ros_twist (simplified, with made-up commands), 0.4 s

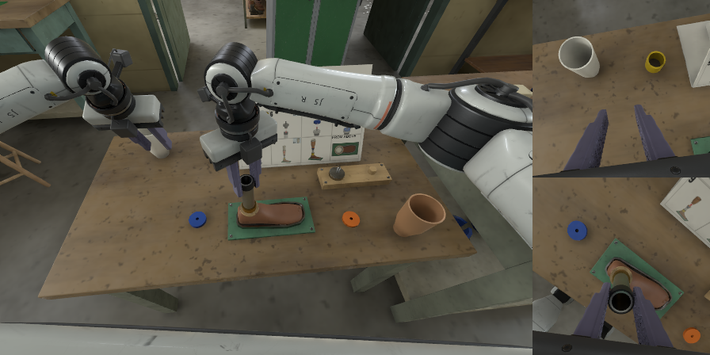R 431 59 171, 0 0 -100, 61 -80 0, 34. L 547 301 179, 35 5 -94, 12 -99 -1, 42. Base. Head 2 53. Camera 143 3 580, 61 2 -79, 4 -100 0

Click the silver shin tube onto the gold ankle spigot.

right_twist: {linear: {x: 0.001, y: 0.000, z: 0.042}, angular: {x: 0.00, y: 0.00, z: 0.00}}
right_gripper: {position: 0.000}
left_twist: {linear: {x: 0.000, y: 0.000, z: 0.000}, angular: {x: 0.00, y: 0.00, z: 0.00}}
left_gripper: {position: 0.042}
cmd_vel: {linear: {x: 0.000, y: 0.000}, angular: {z: 0.000}}
head: {pan: 0.00, tilt: 0.00}
